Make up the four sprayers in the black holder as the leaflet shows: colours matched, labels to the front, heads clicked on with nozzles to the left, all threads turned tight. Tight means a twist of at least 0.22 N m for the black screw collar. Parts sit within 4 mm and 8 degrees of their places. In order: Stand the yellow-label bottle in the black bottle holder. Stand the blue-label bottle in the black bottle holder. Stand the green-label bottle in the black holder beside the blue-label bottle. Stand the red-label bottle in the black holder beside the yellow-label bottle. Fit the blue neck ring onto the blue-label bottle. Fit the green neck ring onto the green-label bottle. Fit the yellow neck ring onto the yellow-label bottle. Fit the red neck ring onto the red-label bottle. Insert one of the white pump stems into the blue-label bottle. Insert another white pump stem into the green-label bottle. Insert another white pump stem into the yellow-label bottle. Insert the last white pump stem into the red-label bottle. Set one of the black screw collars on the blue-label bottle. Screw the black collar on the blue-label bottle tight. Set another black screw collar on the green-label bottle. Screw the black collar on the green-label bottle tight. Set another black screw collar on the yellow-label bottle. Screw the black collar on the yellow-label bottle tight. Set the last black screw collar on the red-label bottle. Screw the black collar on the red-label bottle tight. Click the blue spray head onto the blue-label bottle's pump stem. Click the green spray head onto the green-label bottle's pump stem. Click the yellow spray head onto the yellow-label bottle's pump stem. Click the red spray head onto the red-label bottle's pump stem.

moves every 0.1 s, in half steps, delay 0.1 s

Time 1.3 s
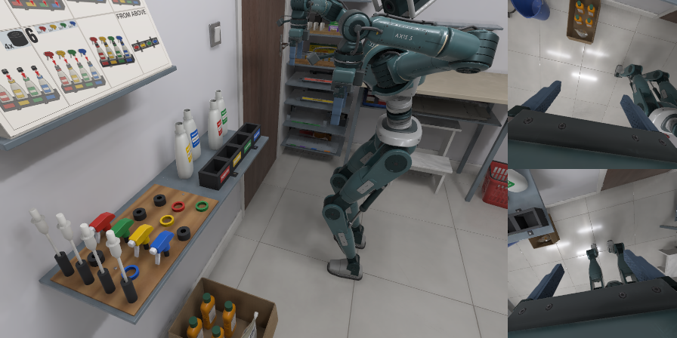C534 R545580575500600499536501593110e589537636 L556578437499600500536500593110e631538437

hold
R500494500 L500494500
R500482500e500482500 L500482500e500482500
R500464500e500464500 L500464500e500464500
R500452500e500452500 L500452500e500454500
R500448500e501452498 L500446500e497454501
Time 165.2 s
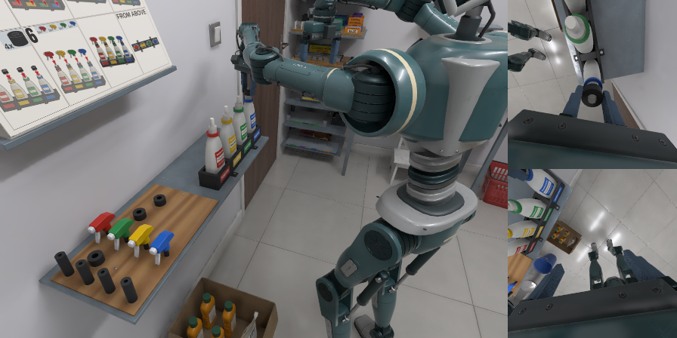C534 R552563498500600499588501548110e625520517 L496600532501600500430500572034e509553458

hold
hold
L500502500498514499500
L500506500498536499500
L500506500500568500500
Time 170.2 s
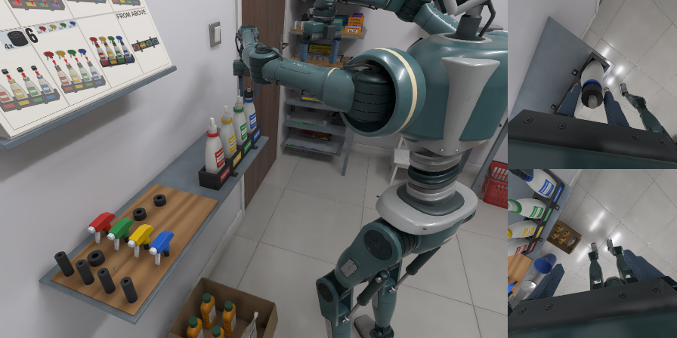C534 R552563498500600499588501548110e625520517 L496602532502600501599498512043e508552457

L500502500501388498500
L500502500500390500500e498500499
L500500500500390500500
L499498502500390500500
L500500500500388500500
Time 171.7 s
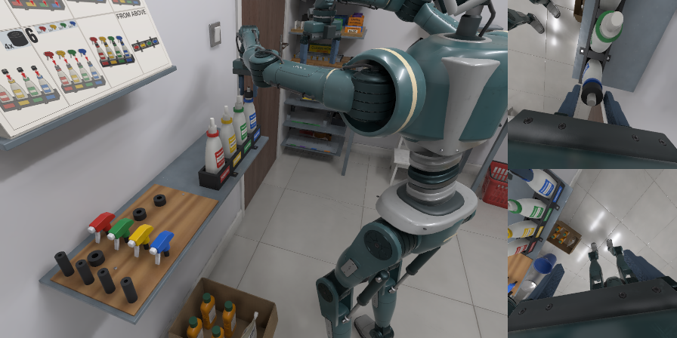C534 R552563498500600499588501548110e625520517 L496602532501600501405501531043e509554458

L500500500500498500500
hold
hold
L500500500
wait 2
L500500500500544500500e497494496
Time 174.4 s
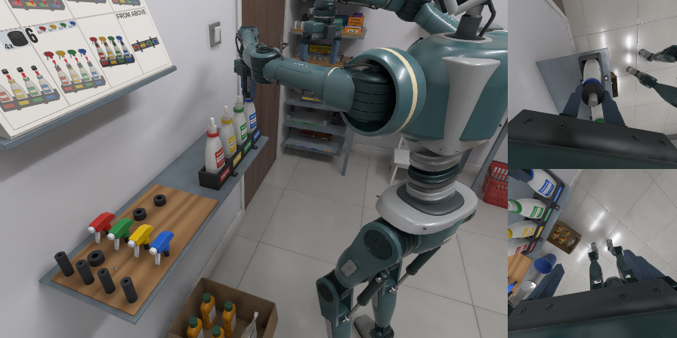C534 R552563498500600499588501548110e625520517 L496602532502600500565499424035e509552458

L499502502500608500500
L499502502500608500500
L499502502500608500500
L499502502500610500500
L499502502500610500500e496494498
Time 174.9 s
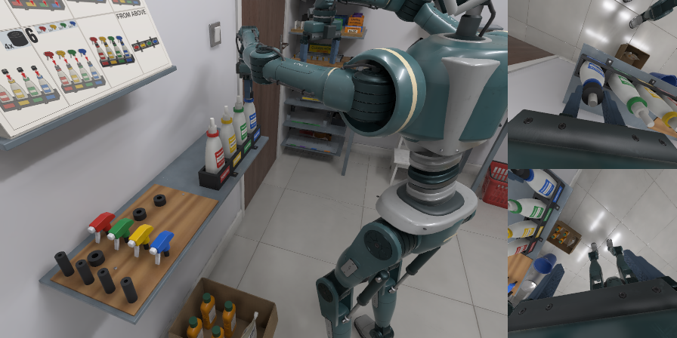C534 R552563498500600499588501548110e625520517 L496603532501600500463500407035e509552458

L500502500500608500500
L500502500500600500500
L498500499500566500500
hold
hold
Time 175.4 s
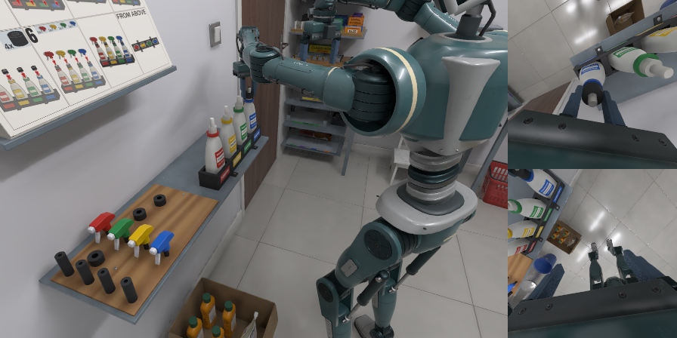C534 R552563498500600499588501548110e625520517 L496603532501600500413501451035e509552458

hold
L499500502499496502510
L499500502499486502508
L500500500502450501500
L500500500502414501500
L500500500500394500500e500498500
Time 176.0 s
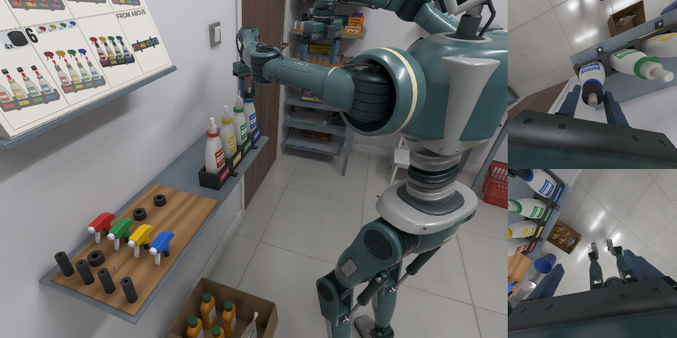C534 R552563498500600499588501548110e625520517 L496603532501600500422501438043e509552458

L502500501500390500500
L500500500500388500500
L500500500500388500500
L500500500500390500500
L500500500501390503500e498498499
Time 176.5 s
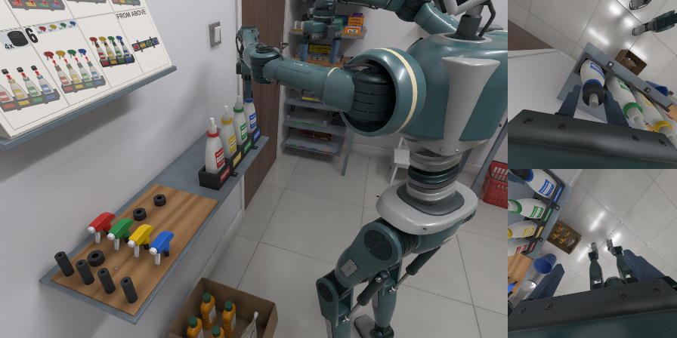C534 R552563498500600499588501548110e625520517 L496603532501600500518500402043e509552458

L500502500501390503500
L500500500500390500500
L501500498501388498500
Re500502500 L502500501502388501500e498498499
L500500500500388500500
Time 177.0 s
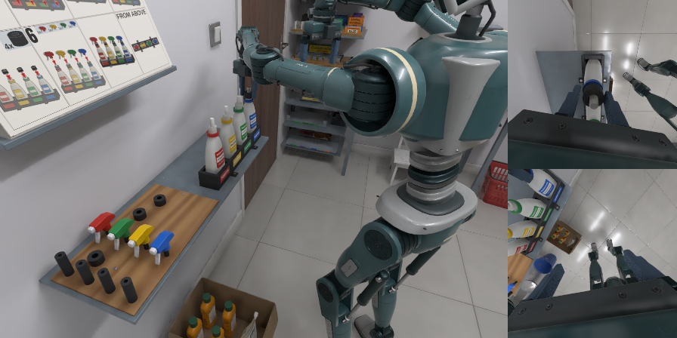C534 R552563498500600499588501548110e625520517 L496603532502600500588499453043e509553458

L500500500500388500500
L500500500500388500500
L500500500502390501500
Re500500500 L500500500502390501500e497498496
L500500500500390500500
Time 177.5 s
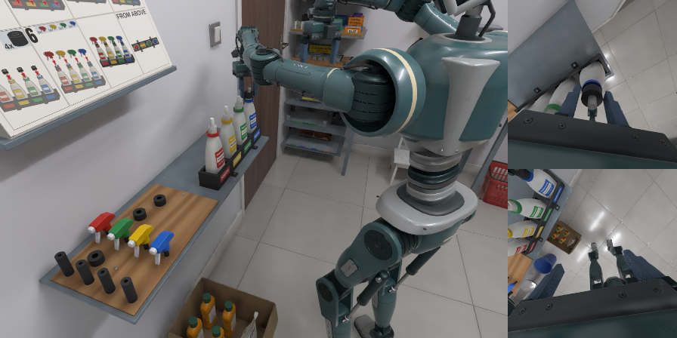C534 R552563498500600499588501548110e625520517 L496603532502600500582498558043e509553458

L500498500500388500500
L502502501500388500500
L500502500502388501500
L500500500502390501500e495500496
L498498499500390500500
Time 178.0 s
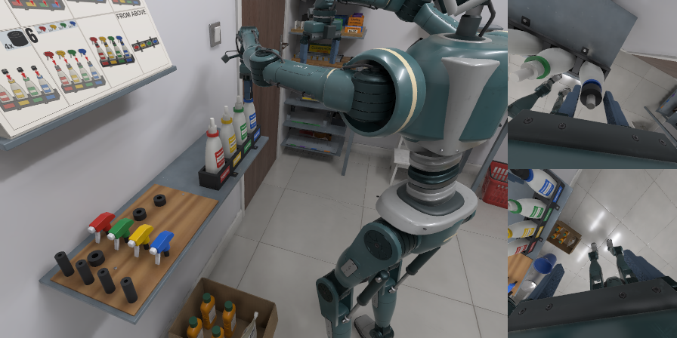C534 R552563498500600499588501548110e625520517 L496603532502600501505499600043e509554458

L500498500500390500500
L500500500502390501500
L500500500502392501500e496496500
L498500499500410500500
L500500500500434500483
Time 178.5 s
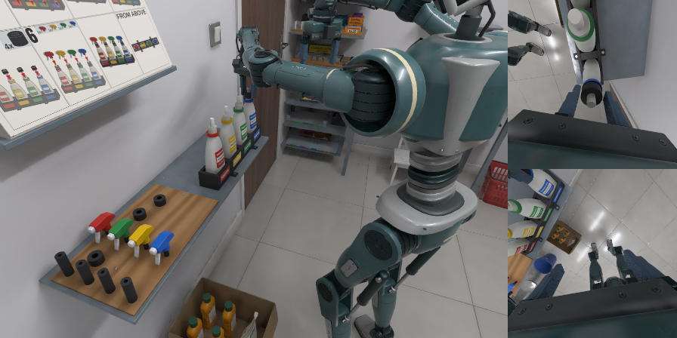C534 R552563498500600499588501548110e625520517 L496603532501600501419500559043e508554458

L502500501500462500500
L500500500500482500500
hold
L500500500500498500500
hold
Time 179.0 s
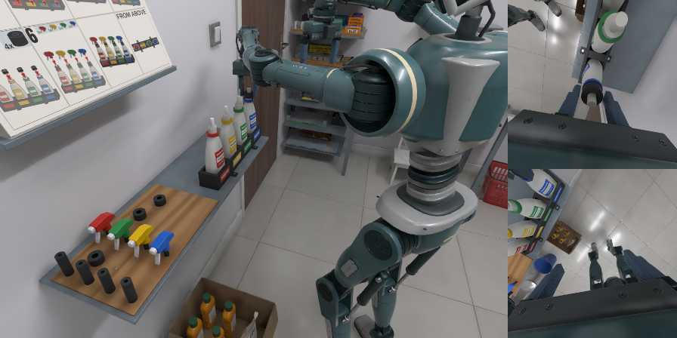C534 R552563498500600499588501548110e625520517 L496603532501600501404501529043e509554458

hold
hold
hold
L500502500500544500500
L500502500500586500500
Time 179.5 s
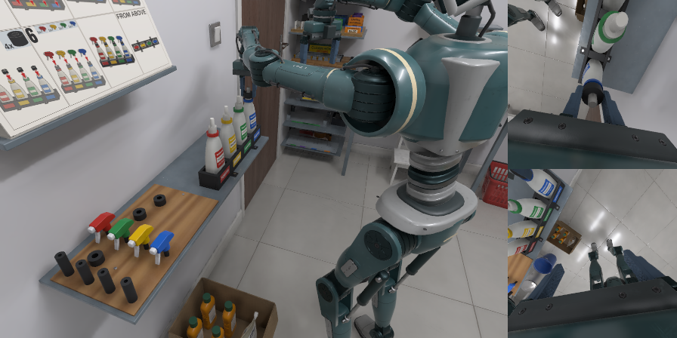C534 R552563498500600499588501548110e625520517 L496603532501600501405501531034e509554458

L500502500500606500500
L498502499500608500500
L498502499499610502500
L497502501499610502500e499492497
L497502501499608502500
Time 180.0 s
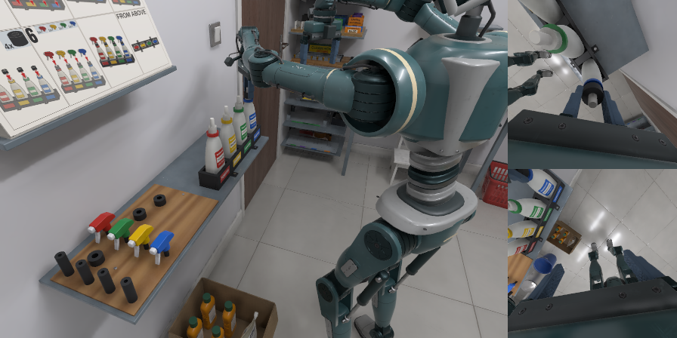C534 R552563498500600499588501548110e625520517 L496603532502600501471499596034e508554457

L497502501499608502500
L499502502500608500500
L499502502500608500500
L500502500499608502500
L500502500499610502500
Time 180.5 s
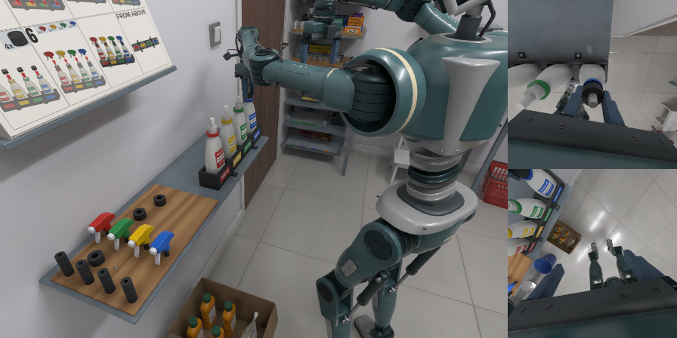C534 R552563498500600499588501548110e625520517 L496603532502600501563498578034e509553458

L497502501500610500500e499494497
L497502501500608500500
L499502502499608502500
L500502500499608502500
L500502500499608502500
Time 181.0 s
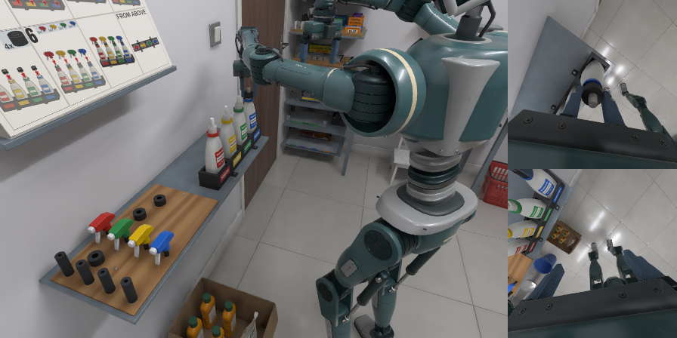C534 R552563498500600499588501548110e625520517 L496603532502600501600498491034e509553458

L498502499499608502500
L497502501499608502500e501494498
L497502501501610503500
L497502501501610503500
L497502501501608503500
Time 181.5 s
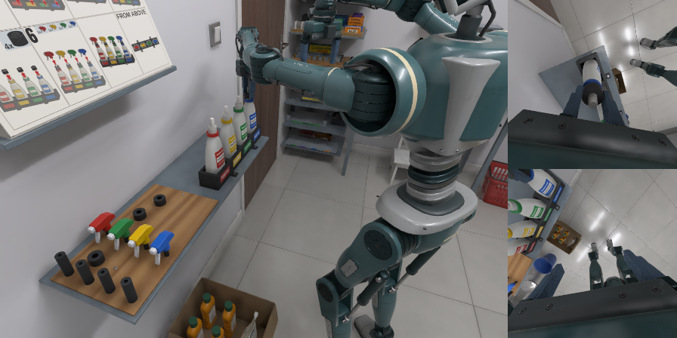C534 R552563498500600499588501548110e625520517 L496603532502600500548499412034e509552458

L497502501501608503500
Re498500499 L499502502501610503500e498494499
L499502502500608500500
L499502502500608500500
L499502502500608500500
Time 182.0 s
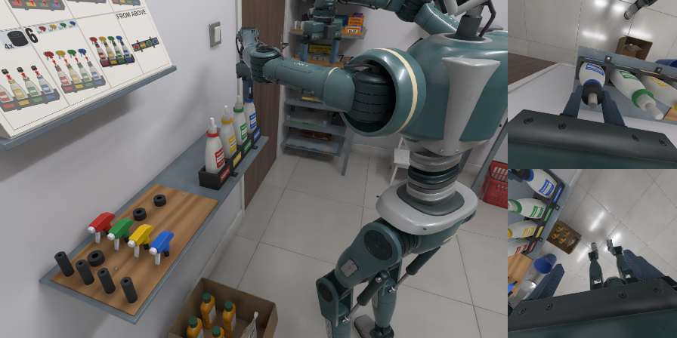C534 R552563498500600499588501548110e625520517 L496603532502600500454501411034e509552458

L499502502500602500500
L500502500502566501500
hold
L499502502500504500500
L499502502500500500500
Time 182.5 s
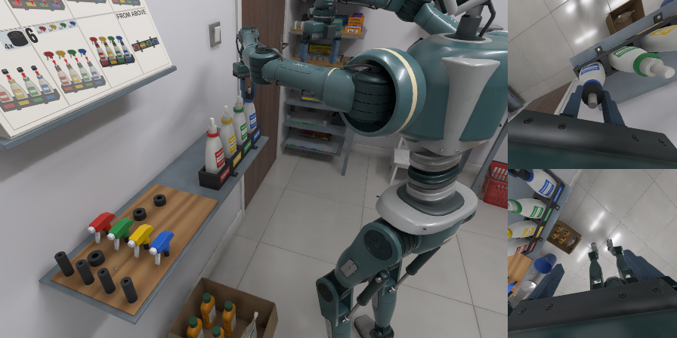C534 R552563498500600499588501548110e625520517 L496603532501600501413501451034e508552457

hold
hold
L500502500500496500510
L499502502500486500509
L499500502502450501500
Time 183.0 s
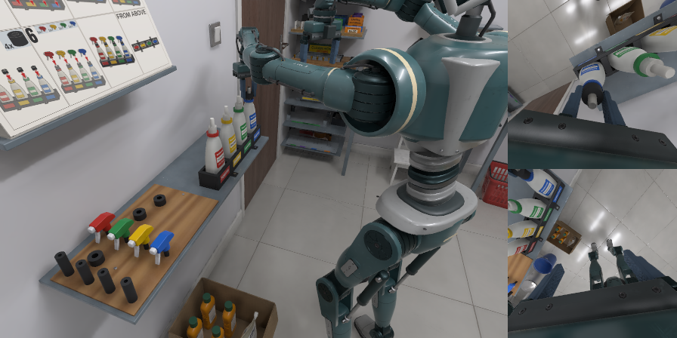C534 R552563498500600499588501548110e625520517 L496603532501600500414501449040e509552458

L500498500502414501500e495494497
L499500497502394501500
L498500499502390501500
L499500502500388500500
L502500501500388500500
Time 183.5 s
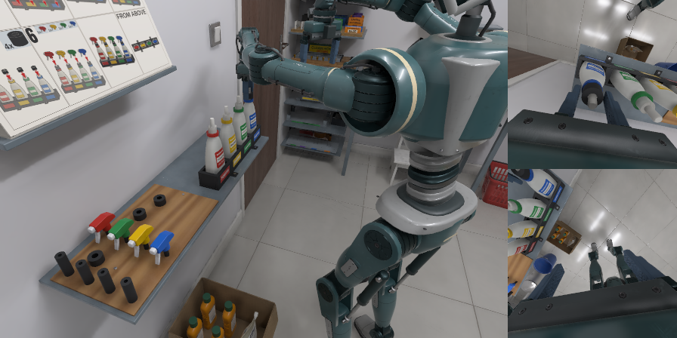C534 R552563498500600499588501548110e625520517 L496603532501600501478501403043e508552457

L502500501500388500500e502498501
L498500499499388502500
L498498499499390502500
L502500501502390501500
L502500501502388501500
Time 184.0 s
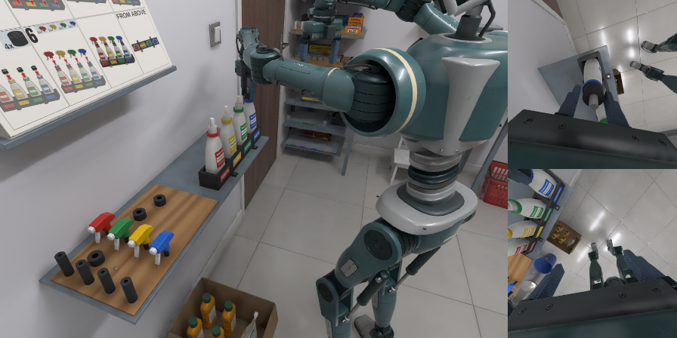C534 R552563498500600499588501548110e625520517 L496603532501600500570499429043e509552458

L500500500502388501500e498496499
L500500500500390500500
L500500500500390500500
L501502498500388500500
L500500500502388501500
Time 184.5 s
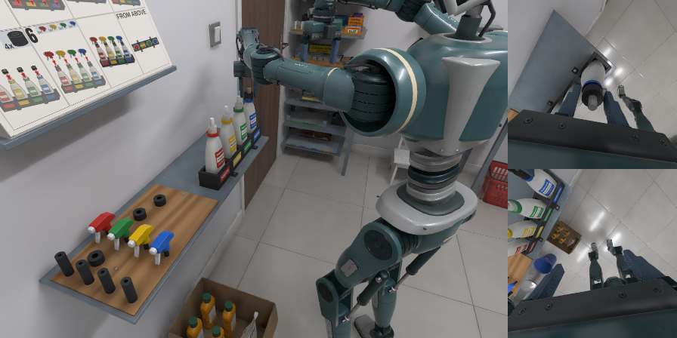C534 R552563498500600499588501548110e625520517 L496603532501600499595499531043e509553458

L500500500502388501500
L500500500502390501500e496496498
L500500500500390500500
L500498500500388500500
L502500501502388501500
